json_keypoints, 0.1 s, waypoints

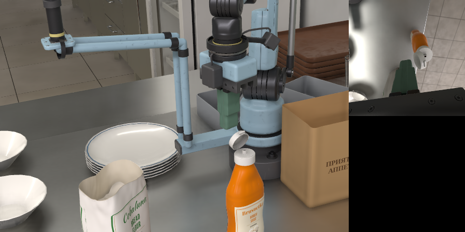R 244 -192 265, 0 0 -100, 95 30 0, 0. Camera 1097 -568 722, -86 28 -43, 33 94 -6
{"arm": {"points": [244.7, -192.0, 384.9, 234.7, -195.0, 264.9, 253.8, -189.0, 264.9]}}

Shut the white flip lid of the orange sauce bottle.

{"arm": {"points": [273.1, -183.5, 373.6, 262.8, -186.8, 253.7, 283.1, -180.1, 253.6]}}
